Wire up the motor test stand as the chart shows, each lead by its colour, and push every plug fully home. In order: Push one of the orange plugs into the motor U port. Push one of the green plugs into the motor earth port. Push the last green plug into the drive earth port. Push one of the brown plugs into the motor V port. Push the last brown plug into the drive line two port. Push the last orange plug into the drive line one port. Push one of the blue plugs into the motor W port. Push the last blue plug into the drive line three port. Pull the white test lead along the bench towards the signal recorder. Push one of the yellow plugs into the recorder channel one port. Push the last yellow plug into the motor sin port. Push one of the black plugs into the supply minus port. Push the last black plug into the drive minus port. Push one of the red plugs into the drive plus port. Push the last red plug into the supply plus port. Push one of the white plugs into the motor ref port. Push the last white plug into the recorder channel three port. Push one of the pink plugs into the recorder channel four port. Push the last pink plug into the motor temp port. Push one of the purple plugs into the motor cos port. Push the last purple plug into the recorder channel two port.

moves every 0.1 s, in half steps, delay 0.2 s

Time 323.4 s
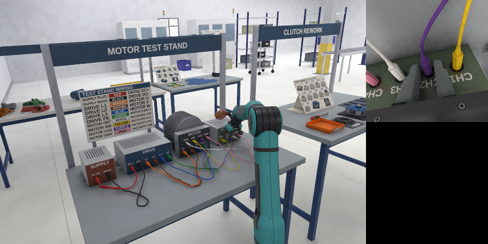C519 R565676641475588540415500448023

hold
R503484492
R508468482501500499500
R516442464
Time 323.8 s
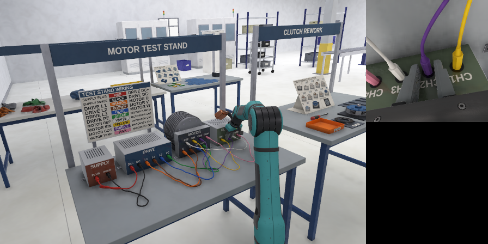C519 R565676641475588540415500448023

R523424442
R532416415501500501500
R537418392501500501540
R541424375503500503540
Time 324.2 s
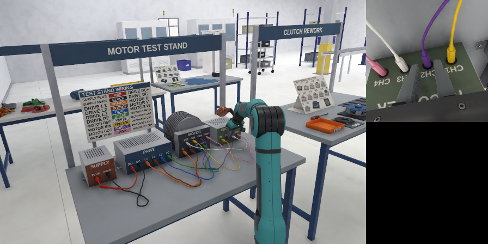C519 R567669637476588540415500448023

R542430364503500500540
R544440357503500500540
R545448352503500500535
R545456352
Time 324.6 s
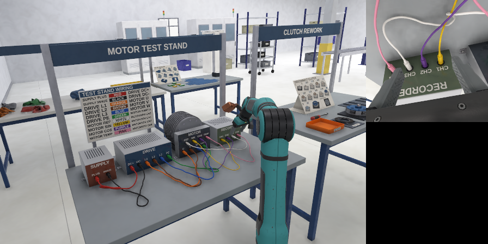C519 R574656615475587542415500448086

R542460358
R535468383500500500500
R525476411
R514486447
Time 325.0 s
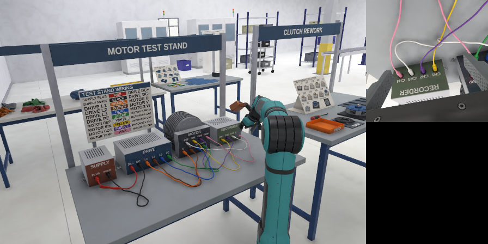C519 R582648592474586543415501448110

hold
R503496489
R502498496
hold
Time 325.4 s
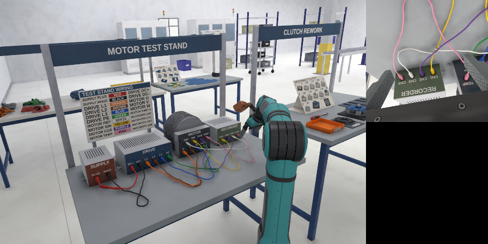C519 R584646583474586543415501448110

hold
hold
hold
hold
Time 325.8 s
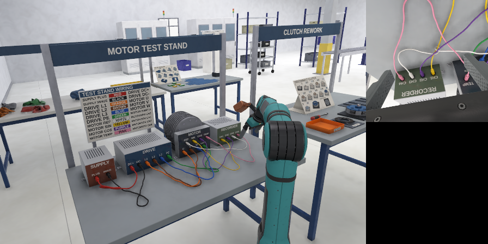C519 R584646583474587543415501448110

hold
hold
hold
hold
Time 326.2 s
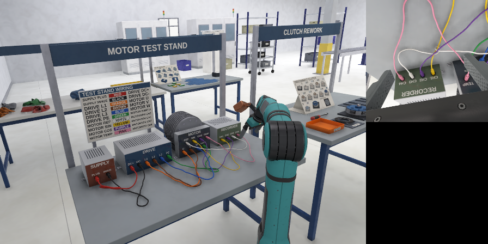C519 R584646583474587543415501448110

done
